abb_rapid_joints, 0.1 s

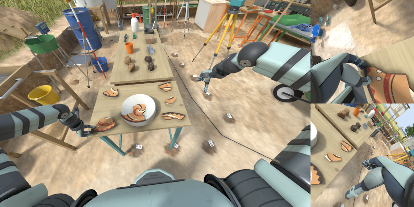R joints 146 51 40 102 55 -8 -39, 545 -322 1095, -7 7 -99, 100 -4 -7, 81, tips 13 -10 103, 18 89 104, 3 90 105, -11 90 102. L joints 113 54 32 95 51 -9 67, 462 371 843, 29 -49 -82, 40 -72 57, 31, tips 13 -17 104, 20 -61 105, 6 -61 105, -8 -34 55. Torso joints 765. Base. Head -6 52. Camera 144 -24 1492, 60 -6 -80, -10 -99 -1
T_ROB_R: MoveAbsJ [146.2,50.9,40.0,102.1,54.6,-8.4,-38.8], vmax, fine, tool0;
T_ROB_R: g_MoveTo 80.6;
T_ROB_R: Set_thumb [12.5,-10.4,103.3];
T_ROB_R: Set_index [17.7,89.0,104.3];
T_ROB_R: Set_middle [3.3,89.6,105.3];
T_ROB_R: Set_ring [-10.5,89.9,102.2];
T_ROB_L: MoveAbsJ [113.0,54.1,32.2,94.7,51.4,-9.1,66.7], vmax, fine, tool0;
T_ROB_L: g_MoveTo 31.2;
T_ROB_L: Set_thumb [12.7,-17.3,104.3];
T_ROB_L: Set_index [19.7,-60.9,105.4];
T_ROB_L: Set_middle [5.7,-61.3,105.1];
T_ROB_L: Set_ring [-8.0,-34.1,55.0];
Set_torso [765.5];
Set_base [0.0,0.0,0.0];
Set_head [-5.9,51.9];

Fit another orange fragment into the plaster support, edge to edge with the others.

T_ROB_R: MoveAbsJ [146.2,50.8,39.9,102.0,54.6,-8.5,-38.8], vmax, fine, tool0;
T_ROB_L: MoveAbsJ [112.0,51.8,33.5,94.5,51.3,-9.4,69.0], vmax, fine, tool0;
T_ROB_L: g_MoveTo 32.5;
T_ROB_L: Set_thumb [12.8,-17.6,104.3];
T_ROB_L: Set_index [19.9,-62.0,105.7];
T_ROB_L: Set_middle [5.8,-62.0,105.4];
T_ROB_L: Set_ring [-8.0,-34.1,55.1];
Set_base [0.1,0.1,0.0];
Set_head [-5.8,51.8];
